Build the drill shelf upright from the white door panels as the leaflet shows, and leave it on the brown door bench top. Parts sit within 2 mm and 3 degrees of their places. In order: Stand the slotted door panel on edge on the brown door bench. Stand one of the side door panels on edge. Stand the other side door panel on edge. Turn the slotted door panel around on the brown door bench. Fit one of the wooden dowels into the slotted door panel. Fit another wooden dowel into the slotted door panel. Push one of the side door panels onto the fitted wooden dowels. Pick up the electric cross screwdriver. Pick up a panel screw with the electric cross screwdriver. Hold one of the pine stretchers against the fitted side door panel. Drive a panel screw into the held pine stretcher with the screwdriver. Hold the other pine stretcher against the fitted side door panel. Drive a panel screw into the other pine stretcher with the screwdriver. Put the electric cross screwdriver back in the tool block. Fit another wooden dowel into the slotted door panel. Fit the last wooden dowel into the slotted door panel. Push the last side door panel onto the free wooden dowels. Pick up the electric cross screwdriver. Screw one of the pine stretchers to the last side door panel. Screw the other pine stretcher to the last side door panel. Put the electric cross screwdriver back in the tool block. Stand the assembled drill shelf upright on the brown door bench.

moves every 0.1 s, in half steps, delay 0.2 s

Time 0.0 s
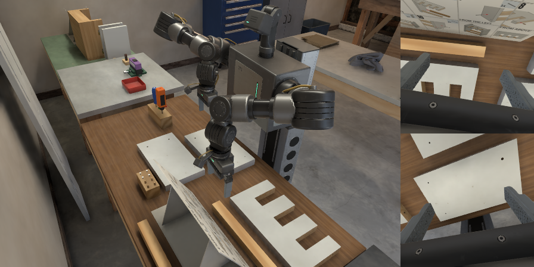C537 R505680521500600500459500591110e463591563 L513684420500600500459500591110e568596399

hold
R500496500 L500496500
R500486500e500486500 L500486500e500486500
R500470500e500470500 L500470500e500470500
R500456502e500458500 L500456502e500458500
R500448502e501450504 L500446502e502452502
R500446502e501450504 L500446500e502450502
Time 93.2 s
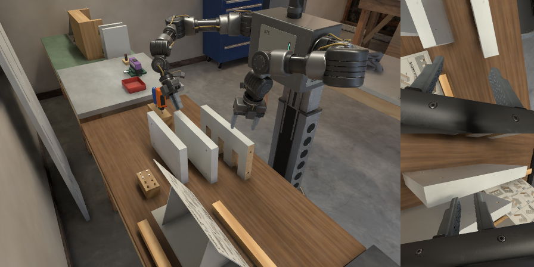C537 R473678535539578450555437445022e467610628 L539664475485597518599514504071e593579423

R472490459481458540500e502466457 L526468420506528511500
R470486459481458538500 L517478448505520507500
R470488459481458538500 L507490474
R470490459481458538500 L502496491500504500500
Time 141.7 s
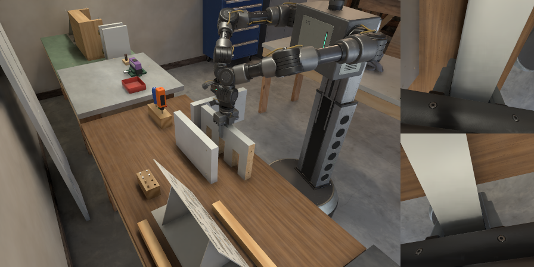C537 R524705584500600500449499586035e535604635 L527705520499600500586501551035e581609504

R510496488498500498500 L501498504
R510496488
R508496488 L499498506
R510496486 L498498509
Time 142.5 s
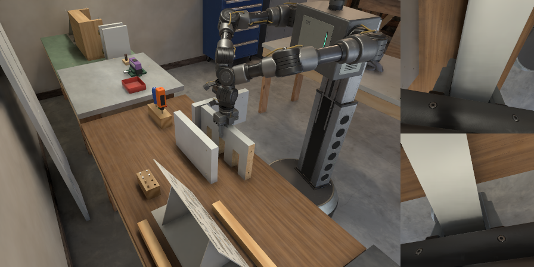C537 R526705581500600501451499587035e535605632 L527705520500600500586500551035e580609504

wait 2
R507496484 L496498513
R508496486 L498498511
R506494489498496498500 L500498508
R505492493 L501498506
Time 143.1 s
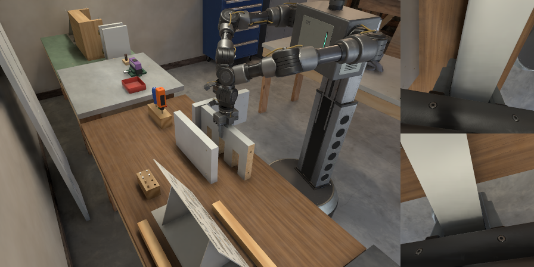C537 R526705581500600501451499587035e535605632 L527705519500600500586500551035e580609504

R505492495500498500500 L501498504
R504500497500500500531 L503498504
R504498499
R502498502500502500500
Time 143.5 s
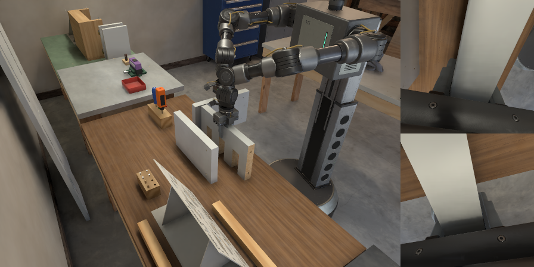C537 R526705581500600501451499587035e535605632 L527705519500600500586500551035e581609504

R501498504502502500500
hold
hold
hold
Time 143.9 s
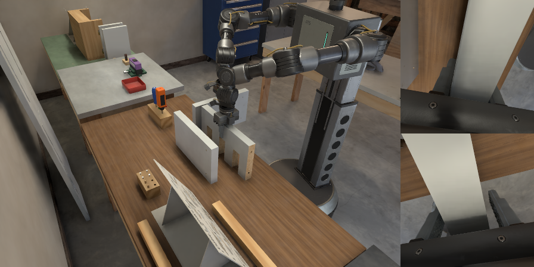C537 R526705581500600501451499587066e535605632 L527705520500600500586500551035e581609504

hold
hold
hold
R498500502
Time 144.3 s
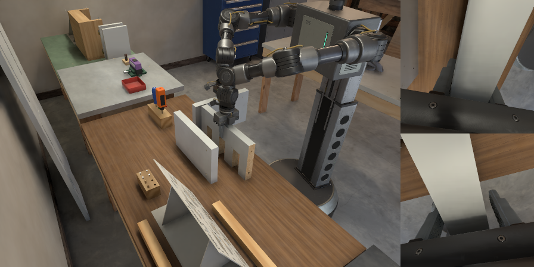C537 R526705581500600501451499587066e535605632 L527705520500600500586500551035e581609504

R498502502
hold
hold
hold
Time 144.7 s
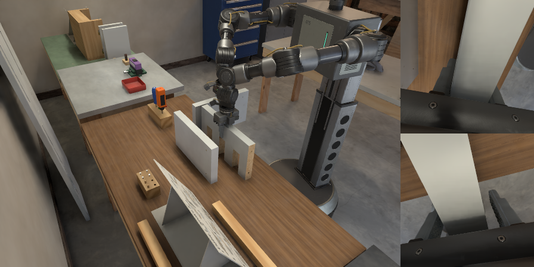C537 R526705581500600501451499587066e535605632 L527705520500600500586500551035e581609504

hold
hold
R500496500
R500484500
R500468500
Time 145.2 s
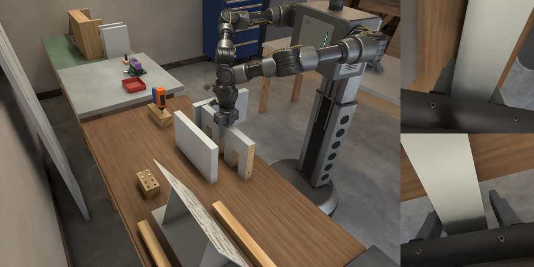C537 R526705581500600501451499587066e535605632 L527705520500600500586500551035e581609504

R500446502
R498428500498502500500e497446519
R493418497489504498500e496446533
R489426496481506495500e494458552
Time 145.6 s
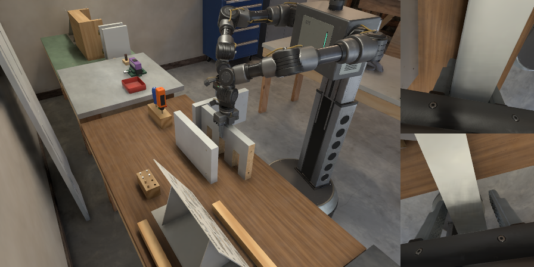C537 R526698581500600501452499588066e535602633 L527705520500600500586500551035e581609504

R479446496470510493500
R470464493460514491521
R464480491451516491500
R459488489445518490540
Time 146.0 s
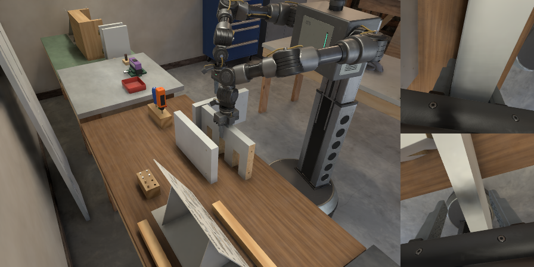C537 R523684580502599486457514589066e534593644 L527705520500600500586500551035e581609504

R460490491443518488530
R458490492443518488500e510564604
R458490492443518490500e518566594
R458490492443520490500e522574583
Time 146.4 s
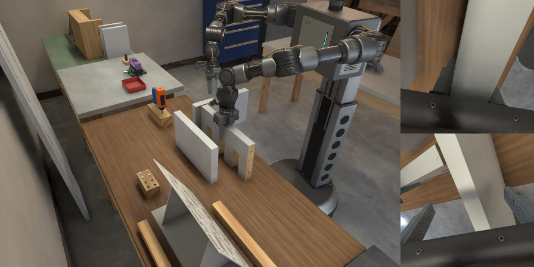C537 R515682578505587451469548582110e533602666 L527705520500600500586500551035e581609504

R458490494443520490500e526582570
R456490494441520491500e527586556
R455488496441520491500e529584543
R457492498443518490500
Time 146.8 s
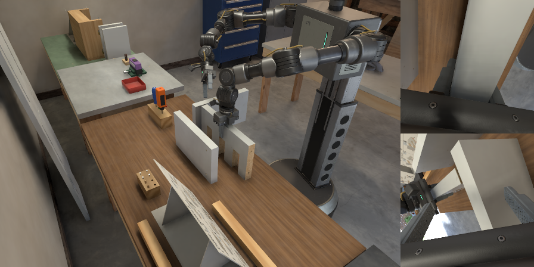C537 R506679577501561421483578560110e537616682 L527705520500600500586500551035e581609504

R459502498445518490500
R463520499451516491500
R469550500460514493500
R476580501466512494500
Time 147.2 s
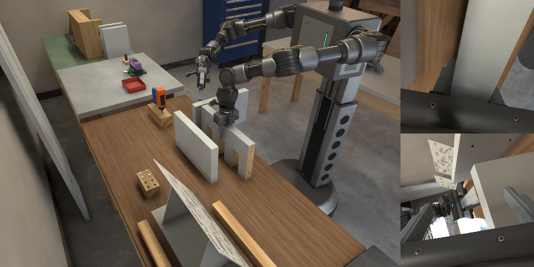C537 R498678576493528404494596529110e543633688 L527705520500600500586500551035e581609504

R482610499473510495500
R487624496479508496500
R496616491485506497500
R503592485489504498500
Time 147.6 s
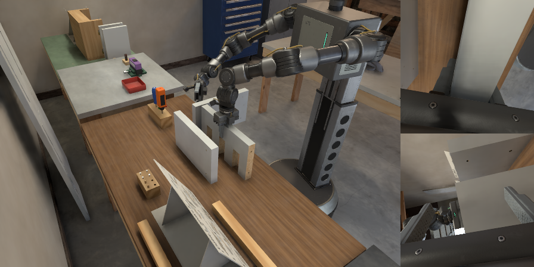C537 R492695577487507401499600507110e549652680 L527705520500600500586500551035e581609504

R510562480494502499500
R514536475496502499500
R512516477
R509506484
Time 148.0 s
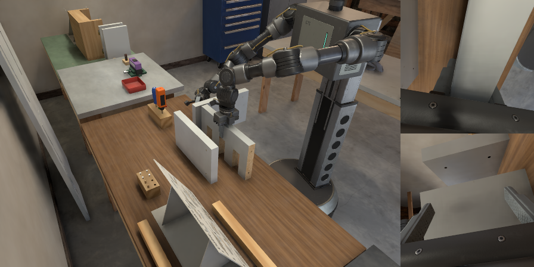C537 R493711574485500401500600500110e556666662 L527705520500600500586500551034e581609504

R505500493
R504500497
hold
hold
